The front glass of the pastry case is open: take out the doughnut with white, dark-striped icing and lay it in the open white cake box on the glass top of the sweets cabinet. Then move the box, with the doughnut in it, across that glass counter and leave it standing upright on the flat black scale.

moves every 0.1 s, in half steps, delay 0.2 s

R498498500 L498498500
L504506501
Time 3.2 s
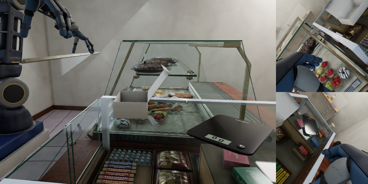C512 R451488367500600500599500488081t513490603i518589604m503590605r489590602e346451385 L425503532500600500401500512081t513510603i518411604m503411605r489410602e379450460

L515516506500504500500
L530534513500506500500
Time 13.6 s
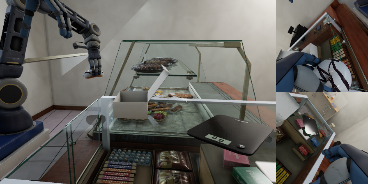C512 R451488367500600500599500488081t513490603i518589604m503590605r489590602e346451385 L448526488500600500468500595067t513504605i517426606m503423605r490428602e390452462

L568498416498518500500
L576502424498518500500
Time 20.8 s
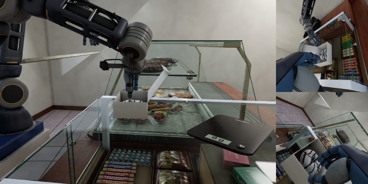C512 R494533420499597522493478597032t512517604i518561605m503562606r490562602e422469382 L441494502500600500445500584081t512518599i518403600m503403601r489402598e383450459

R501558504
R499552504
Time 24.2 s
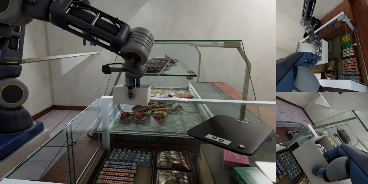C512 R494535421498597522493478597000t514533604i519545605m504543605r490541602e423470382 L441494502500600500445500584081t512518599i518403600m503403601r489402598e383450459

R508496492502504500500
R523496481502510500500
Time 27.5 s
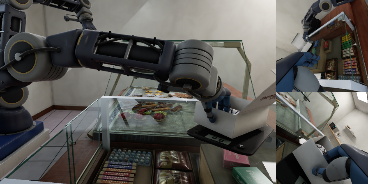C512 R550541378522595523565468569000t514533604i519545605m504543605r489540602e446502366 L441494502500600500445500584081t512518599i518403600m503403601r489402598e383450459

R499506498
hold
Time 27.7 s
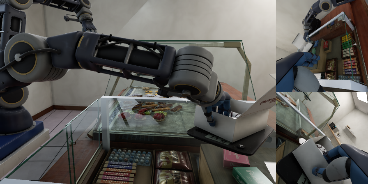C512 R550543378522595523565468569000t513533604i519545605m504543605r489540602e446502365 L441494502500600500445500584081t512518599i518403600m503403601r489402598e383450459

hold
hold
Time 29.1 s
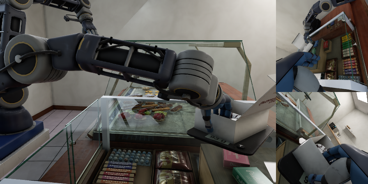C512 R550544378522595523565468569031t513518604i518561606m504561606r490558602e446503365 L441494502500600500445500584081t512518599i518403600m503403601r489402598e383450459

hold
R496490499
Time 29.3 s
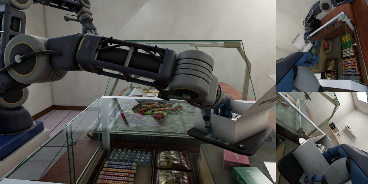C512 R550544378522595523565468569032t512517604i518562606m504561606r490562602e446503365 L441494502500600500445500584081t512518599i518403600m503403601r489402598e383450459

R494476499
R491456496
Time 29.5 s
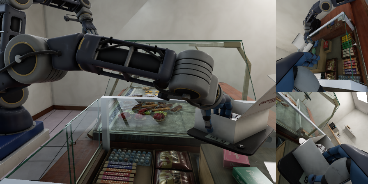C512 R550544378522595523565468569032t512517604i518562606m504561606r490562602e446503365 L441494502500600500445500584081t512518599i518403600m503403601r489402598e383450459

R486436490
R472426481
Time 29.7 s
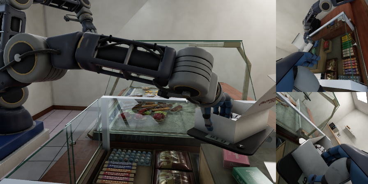C512 R550542378522595523565468569032t512517604i518562606m504561606r490562602e446502365 L441494502500600500445500584081t512518599i518403600m503403601r489402598e383450459

R452430468
R437440456e452424494
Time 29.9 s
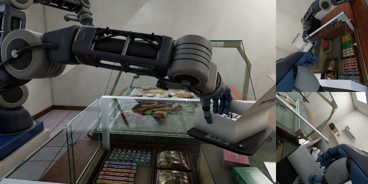C512 R549536377522595523565468569032t512517604i518562606m504561606r490562602e445500365 L441494502500600500445500584081t512518599i518403600m503403601r489402598e383450459

R426450449
R426460449
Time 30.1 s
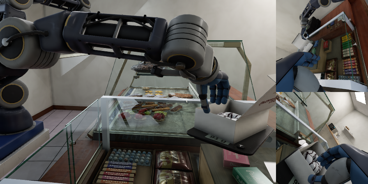C512 R546530375522595523565468569032t512517604i518562606m504561606r490562602e441493364 L441494502500600500445500584081t512518599i518403600m503403601r489402598e383450459

R431464452
R444472461
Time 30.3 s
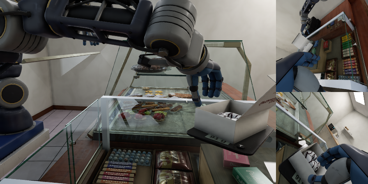C512 R539524370523595523565467569032t512517604i518562606m504561606r490562602e435484363 L441494502500600500445500584081t512518599i518403600m503403601r489402598e383450459

R458478471 L498498501
R475488484
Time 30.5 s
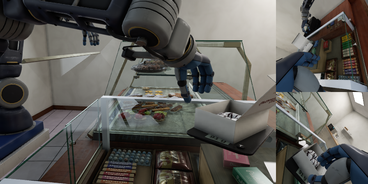C512 R531520364523595523565467569032t512517604i518562606m504561606r490562602e429478362 L441494502500600500445500584081t512518599i518403600m503403601r489402598e383450459

R489492493
R496498499
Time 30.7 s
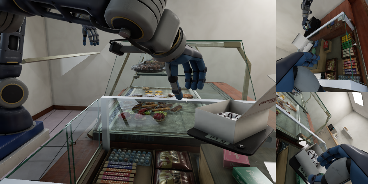C512 R525517360523595524565467569032t512517604i518562606m504561606r490562602e426475361 L441494502500600500445500584081t512518599i518403600m503403601r489402598e383450459

hold
hold
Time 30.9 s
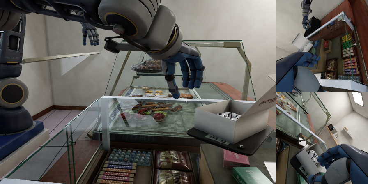C512 R524516359522595524565467569032t512517604i518562606m504561606r490562602e425474361 L441494502500600500445500584081t512518599i518403600m503403601r489402598e383450459

hold
hold
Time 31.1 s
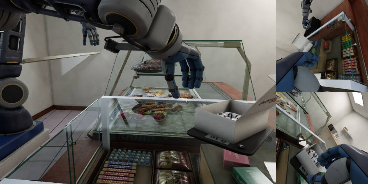C512 R524517359522595523565468569032t512517604i518562606m504561606r490562602e425474361 L441494502500600500445500584081t512518599i518403600m503403601r489402598e383450459

hold
hold
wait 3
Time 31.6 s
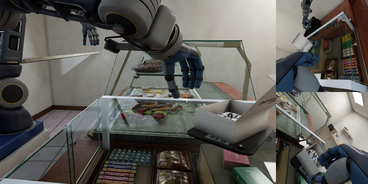C512 R524517359522595523565468569032t512517604i518562606m504561606r490562602e425474361 L441494502500600500445500584081t512518599i518403600m503403601r489402598e383450459

hold
hold
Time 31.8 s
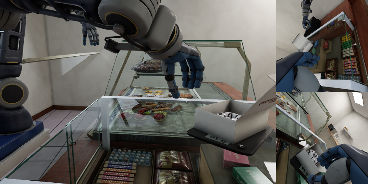C512 R524517359522595523565468569032t512517604i518562606m504561606r490562602e425474361 L441494502500600500445500584081t512518599i518403600m503403601r489402598e383450459

hold
hold
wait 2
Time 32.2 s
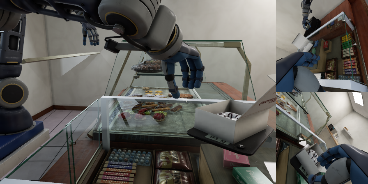C512 R524517359522595523565468569032t512517604i518562606m504561606r490562602e425474361 L441494502500600500445500584081t512518599i518403600m503403601r489402598e383450459

done
